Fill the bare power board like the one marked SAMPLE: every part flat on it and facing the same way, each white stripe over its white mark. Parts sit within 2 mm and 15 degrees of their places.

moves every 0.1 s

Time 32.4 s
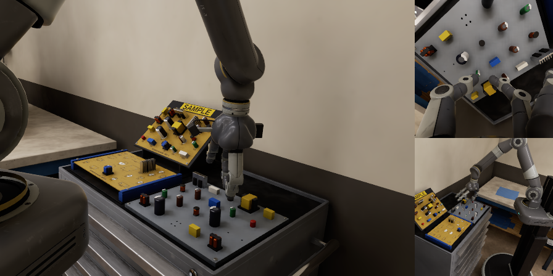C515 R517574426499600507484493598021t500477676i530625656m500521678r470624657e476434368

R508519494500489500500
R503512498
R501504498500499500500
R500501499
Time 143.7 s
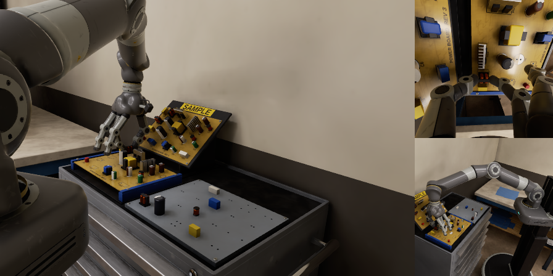C515 R439577509495600495430493429020t500477675i530594676m500521678r470596676e454480418

hold
R500499500
hold
R500501500
R500502500
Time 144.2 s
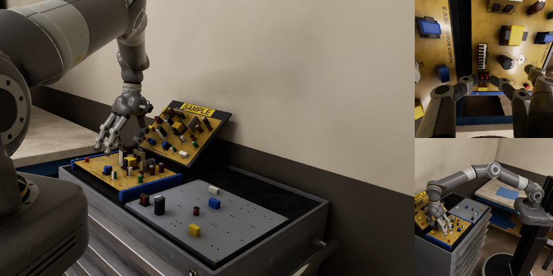C515 R439577509495600496430493429020t500477675i530594676m500521678r470596676e454480418

R501503500499500500500
R501504500
R500504500
R500504500
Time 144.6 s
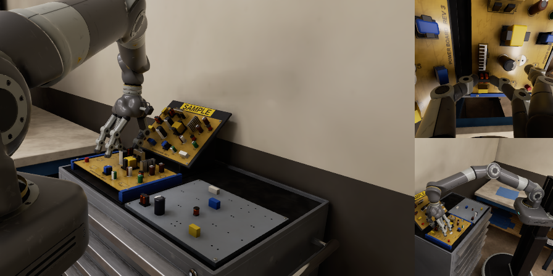C515 R439578509495600495430493429020t500477675i530594676m500521678r470596676e454481419

R500504500
R500505500
R500504500
hold
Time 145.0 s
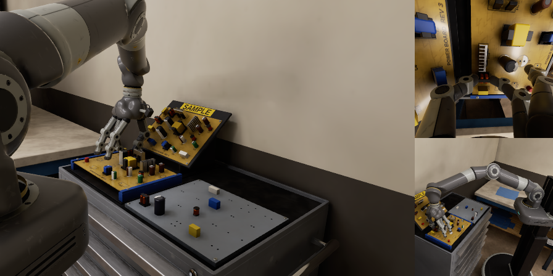C515 R439580509495600495430493429020t500477675i530594676m500521678r470596676e454482419

R500500500
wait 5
Rt500506498m500490497r500499500
Rt500501500m500499500r500499500
Rt500498500m500501500r500501500
Rt500497500m500503500r500501500
Rt500496500m500503500
Rt500495500i500509496m500505500r500508496
Ri500519490r500517490
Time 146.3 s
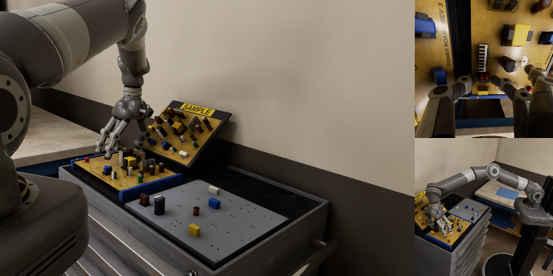C515 R439580510495600495430493429029t500473676i530596675m500525678r470597675e454482419

Rt500497500i500518490r500519489
Ri500516490r500516489
Ri500513491r500513490
R500496500i500511492
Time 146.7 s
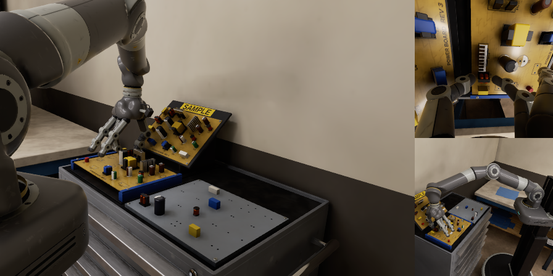C515 R439580510495600495430493429034t500470676i530618663m500528678r470618662e454482419

R501490499r500506495
R504484496500502500500i500503497
R508479492500505500500
R516479484500510500500r500501499
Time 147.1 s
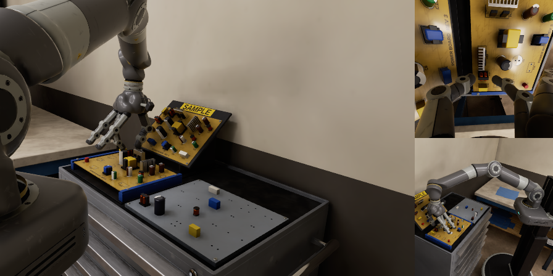C515 R441574508495600495427493432035t500470676i530622659m500528678r470624658e455477417

R527485474500516500500i500504497
R535492465500521501500
R540497460499525501500i500503497
R542499458499526500500i500501499
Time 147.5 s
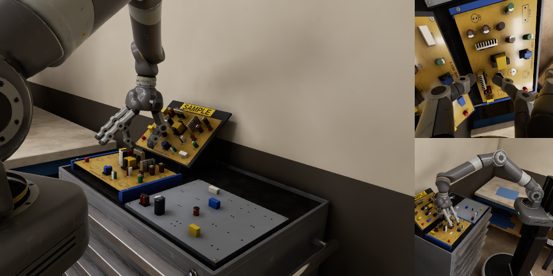C515 R455569493493600497410493457035t500470676i530625657m500528678r470624657e465460405

R543500458499526500500
R543499458499526500500
R543499458499526500500
R542500458499526501500
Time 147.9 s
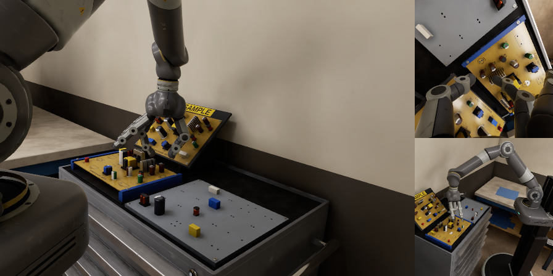C515 R473569474493600500400493496035t500470676i530625656m500528678r470624657e472447391

R543500457500526500500
R543500457500526500500
R542499458499526500500
R542502459499526500500
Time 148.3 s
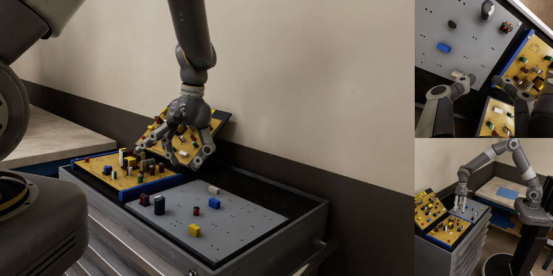C515 R491569454493600503407493536035t500470676i530625657m500528678r470625657e475439378

R541506460499525500500
R536511464499522500500
R529518471500518500500
R520522480500513500500
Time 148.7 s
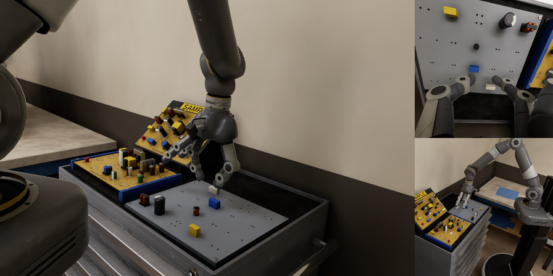C515 R506574438494600505425492566035t500470676i530625657m500528678r470625657e479437371

R511519489499507500500
R505511496
R501505499500500499500
hold
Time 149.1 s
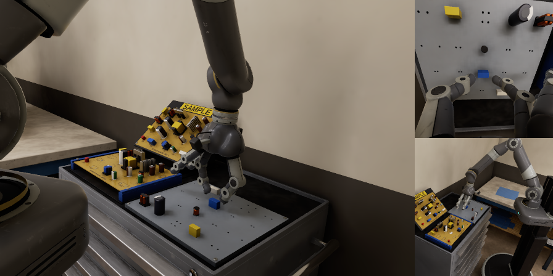C515 R509580435495600505429493570035t500470676i530625657m500528678r470625657e481439372

hold
hold
R500502500
R500505500
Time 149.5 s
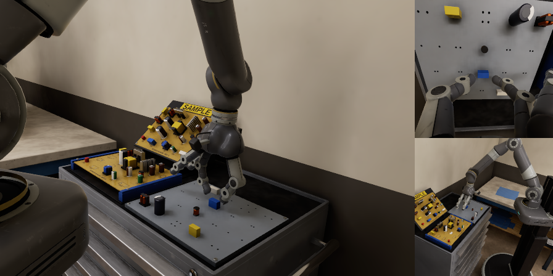C515 R509580435495600505429493570035t500470676i530625657m500528678r470625657e481439372

R500509500
R500511500
R499509499
R500506500
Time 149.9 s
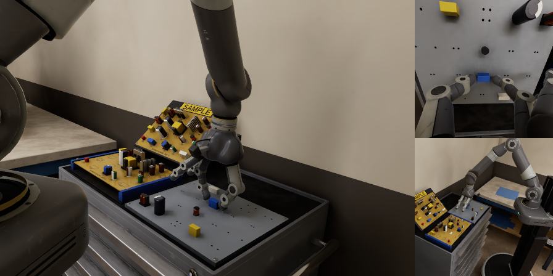C515 R509584435495600505429493570035t500470676i530625657m500528678r470625657e483441374

R500503500
hold
hold
hold
Rt500505500m500495500
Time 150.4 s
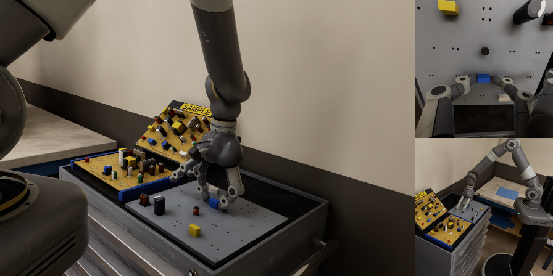C515 R509585435495600505429493570035t500470676i530625657m500528678r470625657e483441374

hold
Rt500505500m500495500
Rt500505500m500495500
Rt500501500m500499500
Rt500504498i500498502m500492497r500498502
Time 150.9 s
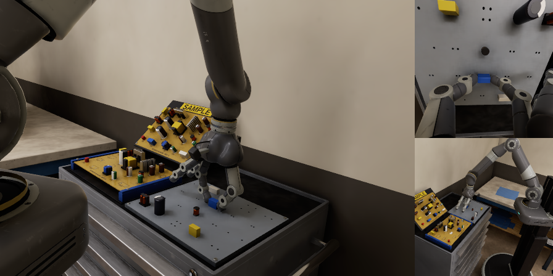C515 R509585435495600505429493570025t500475676i530625657m500523679r470625657e483441374

Rt500509497i500493506m500485495r500493506
Rt500512495i500493506m500480492
R500497500t500512496i500492506m500482493r500492506
R500491500t500513496i500492506m500482493r500492506
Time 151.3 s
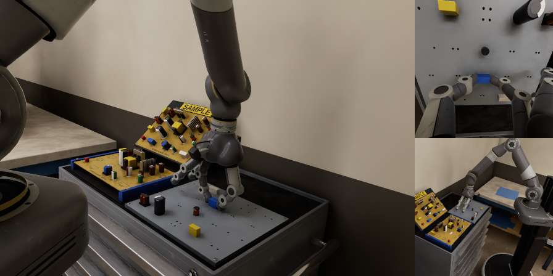C515 R509585435495600505429493570022t500476675i530618663m500521678r470618663e483441374

R496482502i500492506r500492506
R490475505i500492505r500492505
R479473510t500512496i500492505r500492505
R466475516i500492505r500492505
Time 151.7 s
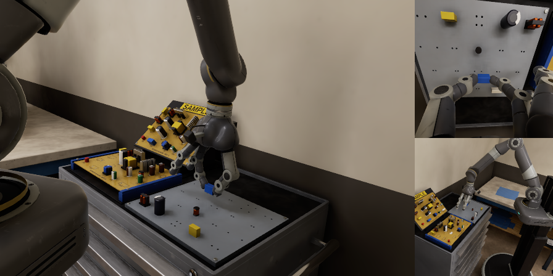C515 R505575437495600505429493570022t500476675i530608669m500521678r470608670e477436371

R456482521i500492505r500492505
R450491524i500492505r500492504
R447497526
R447499526
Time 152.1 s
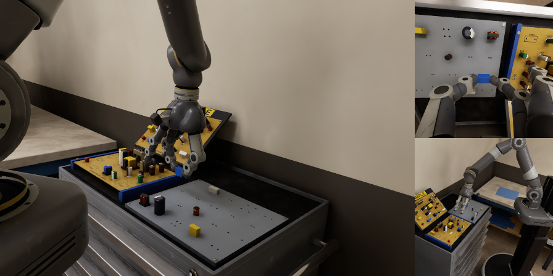C515 R484570448495600505429493570022t500476675i530599675m500521678r470598675e468434375

R446500525i500499500r500496501
R445500525
R446500526
R446500526i500498501
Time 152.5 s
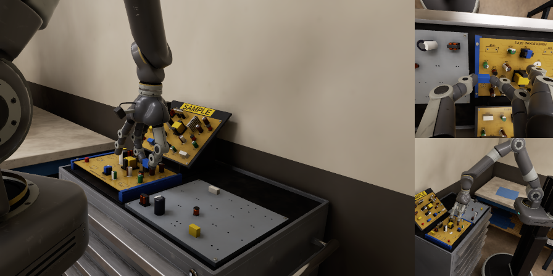C515 R460570461495600504429494570022t500476675i530598675m500521678r470594676e459436383

R446500525
R446500525
R447500525
R448501525
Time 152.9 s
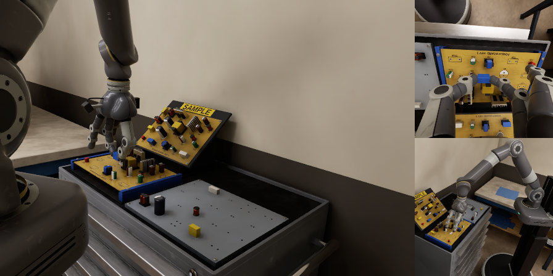C515 R437570473495600504429494570022t500476675i530596676m500521678r470594676e449441392

R454505522500500500500
R463512517
R475516512
R486515506
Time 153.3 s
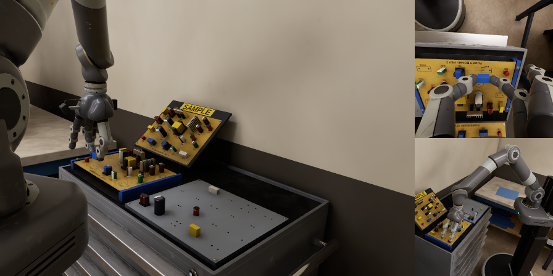C515 R420575481496600503429495571022t500476675i530596676m500521678r470594676e441448401

R495510502
R499505500
hold
hold
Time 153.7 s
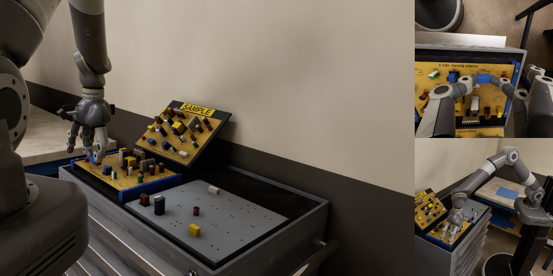C515 R419578482496600504429494570022t500476675i530596676m500521678r470594676e441450402

hold
hold
R500501500501500500500
R500503499
R500504499
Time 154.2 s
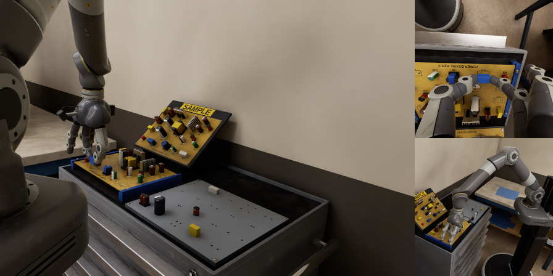C515 R419578482496600505429493570022t500476675i530596676m500521678r470594676e441449402

R500505500
R500505500
R500505500
R500505500
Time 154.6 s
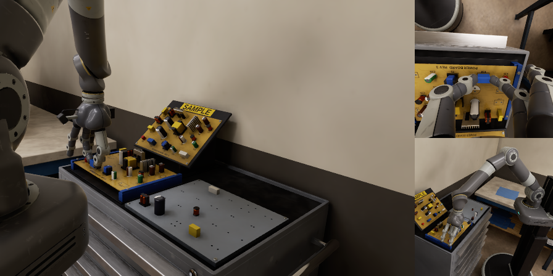C515 R419581482496600505429493570022t500476675i530596676m500521678r470594676e441451403

hold
R500501500
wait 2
Rt500506498m500491497
Rt500500499m500499500
Rt500498500m500501500
Rt500497500m500502500
Rt500496500m500503500
Ri500502499m500504500r500502499
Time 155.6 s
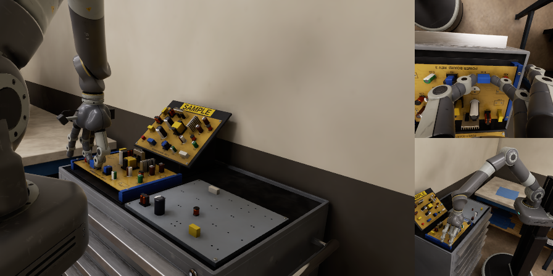C515 R419581482496600505429493570027t500474675i530596676m500524678r470594676e440451403

Rt500496501i500504498r500504498
Rt500496501
R501498499t500496501
R501493499t500496501
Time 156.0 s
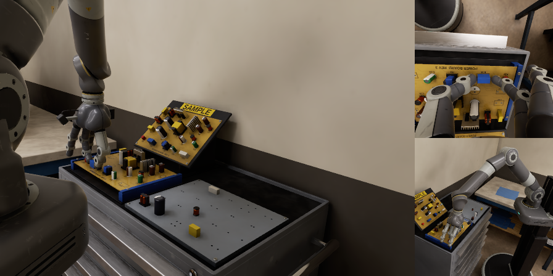C515 R419581482496600505429493570033t500471675i530599675m500527678r470598674e440451403

R503486498500502500500t500498500i500506497r500507497
R507481494500506500500t500501500i500515491r500516491
R515483486500513500500t500501500i500516490r500516491
R524490477500521500500i500517488r500514490
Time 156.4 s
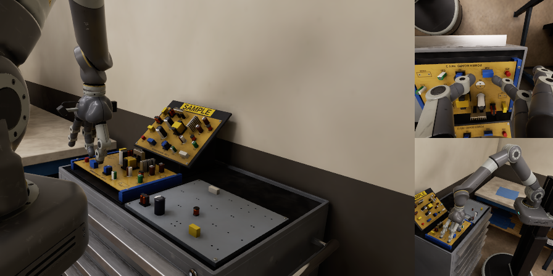C515 R422574479496600506437493577034t500470676i530612668m500527678r470611667e441445398

R532495470500528500500i500511491r500511492
R537498465500532500500i500508493m500501500r500509493
R540499462499535500500
R541500461499536501500r500504497
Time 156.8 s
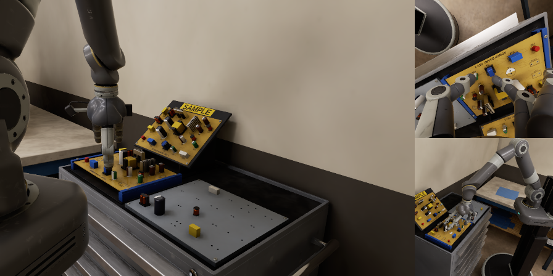C515 R437573463499600507480493598034t500470676i530623658m500528678r470622659e442436387

R541500462500536500500
R542500461499536500500i500501499
R541500461499536500500
R541500462499536500500
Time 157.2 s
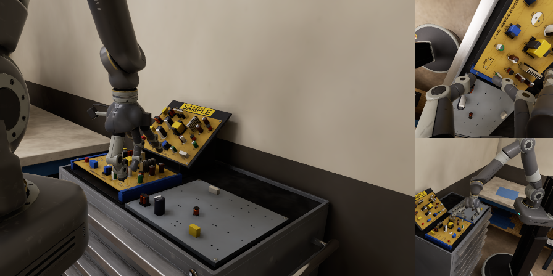C515 R455573445502600507535493593035t500470676i530624657m500528678r470625657e443429377

R540499463499535500500
R539499463499534499500
R534501468499530499500
R527503475500524500500
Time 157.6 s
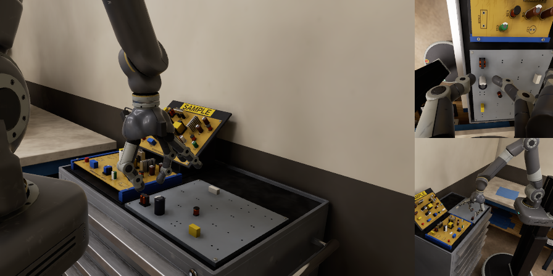C515 R471573429505600505577493563035t500470676i530625657m500528678r470625657e444426370

R519504483500516499500
R510506491499508499500
R503505496499503499500
hold
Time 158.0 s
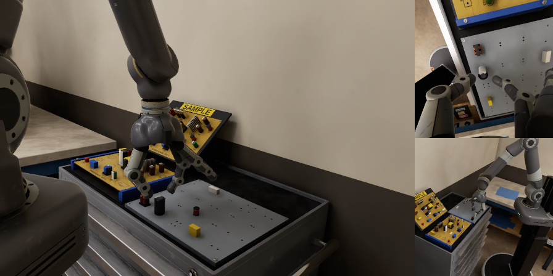C515 R477575424506600504586493550035t500470676i530625657m500528678r470625657e445426370

R500500500
hold
hold
R500503501t500502499i500500501m500497499
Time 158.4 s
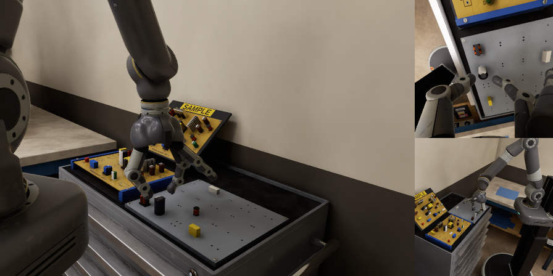C515 R477575424506600503586493550035t500470676i530625657m500528678r470625657e445426370

R500506500500500501500t500505499i500496504m500492498r500497503
R500509500t500501500i500499501m500497500r500499500
R500511500t500504500i500498502m500494499r500498502
R500510500t500498501i500502498m500503501r500502498
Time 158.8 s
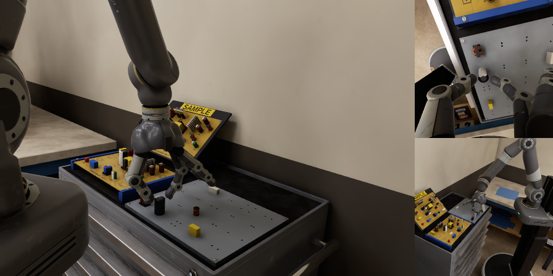C515 R477579424505600503586494550027t500473675i530622659m500523677r470623659e446428373

R500507500i500503497
hold
Rt500499500i500503497r500503497
hold
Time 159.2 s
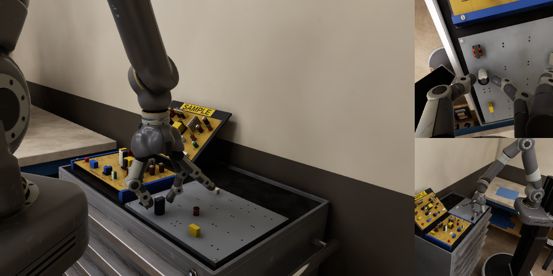C515 R477581424505600503586494550031t500471676i530622660m500526678r470622659e447428375

R500500500i500504496
Rt500504500i500503497m500496500r500503498
Rt500505500
Rm500496500
Rt500505500i500503497m500496500
